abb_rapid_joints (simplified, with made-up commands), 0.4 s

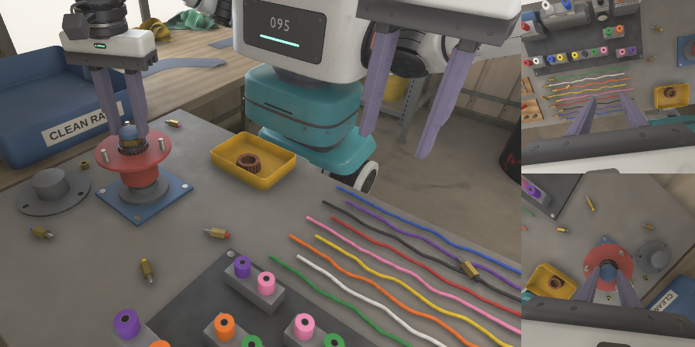R joints 117 22 -101 86 -66 91 32, 471 -82 1003, 1 0 -100, 50 -87 1, 39. L joints 142 60 -108 98 120 -114 40, 377 339 1119, 0 0 -100, 0 -100 0, 56. Torso joints 291. Base. Camera 740 432 1326, -61 -49 -62, -63 77 2
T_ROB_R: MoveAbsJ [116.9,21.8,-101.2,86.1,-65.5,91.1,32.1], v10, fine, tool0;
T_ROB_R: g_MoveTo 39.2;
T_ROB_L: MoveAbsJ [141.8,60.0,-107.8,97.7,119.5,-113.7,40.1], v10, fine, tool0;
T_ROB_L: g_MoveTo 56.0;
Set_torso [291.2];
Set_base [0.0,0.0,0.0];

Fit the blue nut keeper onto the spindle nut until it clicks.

T_ROB_R: MoveAbsJ [115.4,21.9,-102.1,86.9,-66.4,89.5,32.4], v30, fine, tool0;
T_ROB_R: g_MoveTo 0.0;
T_ROB_L: MoveAbsJ [141.7,59.6,-107.8,97.0,119.5,-113.8,39.8], v10, fine, tool0;
Set_torso [289.8];
Set_base [-0.2,0.1,0.0];
